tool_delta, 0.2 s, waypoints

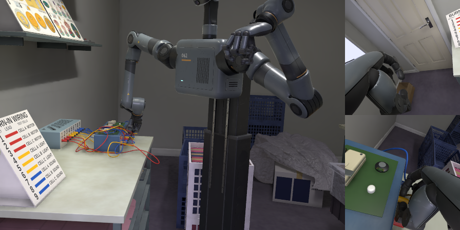R -233 452 2078, -30 95 -4, 18 10 98, 2, tips 17 33 107, 25 60 109, 6 43 74, -13 41 66. L 191 9 1061, -17 98 -11, 80 20 56, 10, tips 18 -28 107, 26 -65 109, 6 -44 75, -13 -40 67. Base. Camera 1307, 1 16 99, 100 -4 0

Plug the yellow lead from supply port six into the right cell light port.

R501500492500500500512t501490500i500508500m500501502r500500500 L499500500500500500501t500500499i500499500m500500500r500499500 B500500499
